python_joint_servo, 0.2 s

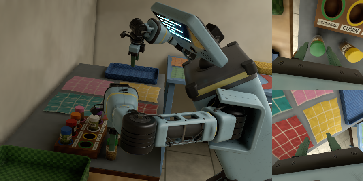R joints 157 70 -105 109 -91 115 -136, 449 -461 230, 2 -35 -94, -18 -92 34, 54. L joints 123 38 -91 115 -90 89 -103, 454 141 66, 1 1 -100, -1 -100 -1, 57. Torso joints 339. Base. Camera 329 1273 720, 5 -93 -35, -99 -9 11
right.servo_j([2.734, 1.218, -1.831, 1.898, -1.591, 2.000, -2.380])
right.gripper.move(0.054)
left.servo_j([2.153, 0.662, -1.594, 2.014, -1.564, 1.562, -1.803])
left.gripper.move(0.057)
torso.move(0.339)
base.move(0.000, 0.000, 0.000)

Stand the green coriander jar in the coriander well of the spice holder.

left.servo_j([2.147, 0.662, -1.597, 2.012, -1.572, 1.557, -1.804])
